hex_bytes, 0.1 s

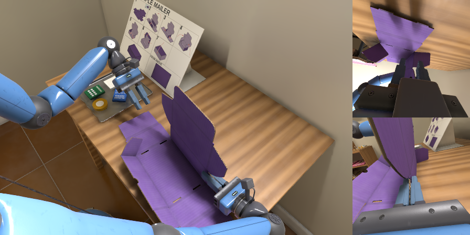R 93 718 367, -64 15 76, 77 1 64, 6. L -123 674 623, 49 69 -53, 74 -1 67, 28. Base. Camera 774, 0 77 64, 100 0 0

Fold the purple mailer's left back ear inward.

7FB7FB80B8047DA801FFF7A490F85B8A285B832FFF800800800
